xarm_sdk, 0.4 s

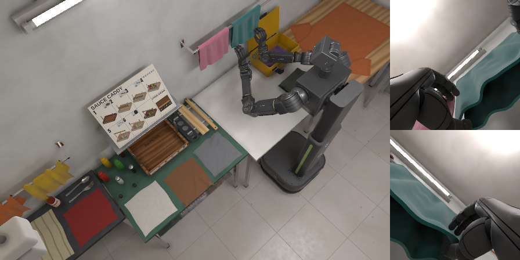R 626 -62 408, 87 0 50, -50 0 87, 21, tips 13 22 105, 18 56 105, 4 56 105, -10 57 102, -23 58 92. L 618 106 383, 87 0 50, 50 0 -87, 40, tips 13 -13 104, 18 -65 105, 3 -65 105, -11 -66 102, -23 -67 92. Base. Camera -370 1091 1821, 43 -23 -87, -63 -77 -10
right.set_servo_cartesian([626.3, -62.1, 407.9, 60.2, -0.1, 90.3])
right.set_gripper_position(226)
right.move_thumb(12.8, 22.1, 104.5)
right.move_index(17.7, 56.3, 105.2)
right.move_middle(3.6, 56.0, 105.4)
right.move_ring(-10.5, 56.6, 102.0)
right.move_little(-23.0, 58.3, 91.7)
left.set_servo_cartesian([617.6, 106.3, 383.4, -59.9, 0.1, -89.7])
left.set_gripper_position(418)
left.move_thumb(12.8, -13.0, 104.4)
left.move_index(17.8, -65.1, 105.3)
left.move_middle(3.5, -65.4, 105.2)
left.move_ring(-10.6, -66.3, 102.4)
left.move_little(-23.4, -67.5, 91.8)
base.move(0.0, 0.0, 0.0)

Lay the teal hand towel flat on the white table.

right.set_servo_cartesian([625.9, -69.0, 408.1, 60.3, 0.0, 90.2])
right.move_thumb(12.8, 21.9, 104.5)
right.move_index(17.7, 56.5, 105.6)
right.move_middle(3.6, 56.1, 105.5)
right.move_ring(-10.4, 57.0, 102.0)
right.move_little(-22.9, 58.5, 91.7)
left.set_servo_cartesian([623.3, 99.0, 383.8, -60.0, 0.0, -89.8])
left.set_gripper_position(416)
left.move_thumb(12.9, -12.9, 104.4)
left.move_index(17.7, -64.9, 105.2)
left.move_middle(3.5, -65.1, 105.2)
left.move_little(-23.3, -67.6, 91.8)
base.move(0.0, 0.1, 0.0)
